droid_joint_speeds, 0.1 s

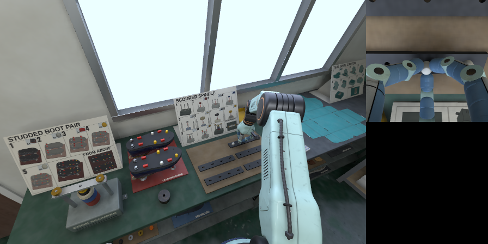R joints 36 60 67 4 49 -98, 504 -375 35, 0 0 -100, 50 87 0, 10, tips 0 -14 146, 11 6 146, -11 7 146. Torso joints 309. Base. Camera 47 181 767, 69 -26 -68, -35 -94 0

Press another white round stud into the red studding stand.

[-0.01, -0.22, 0.10, -0.01, 0.12, 0.03, 1.00, 0.000, 0.000, 0.000, 0.000, 0.000, 0.000, 0.000, 0.000, 0.000, 0.000, 0.000, 0.000, 0.00]
